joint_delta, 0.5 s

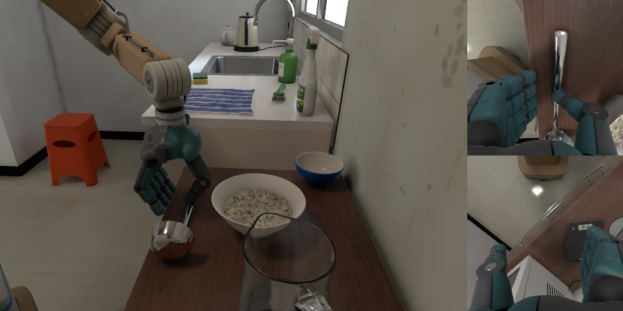R joints 63 -11 45 3 -104 -64, 627 28 1053, 0 0 -100, 0 100 0, 156, tips 0 -96 181, 43 93 184, 14 93 184, -14 93 184, -43 93 184. L joints -21 47 109 45 -83 -131, 254 480 859, 0 0 -100, 75 66 0, 33, tips 0 29 178, 43 -29 184, 14 -29 184, -14 -29 184, -43 -29 184. Torso joints 676. Camera 799 159 1274, -66 60 -45, 67 74 1

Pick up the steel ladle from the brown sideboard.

R498500507500496500500 L496512481538501492507t500507505i500500500m500500500r500500500l500500500
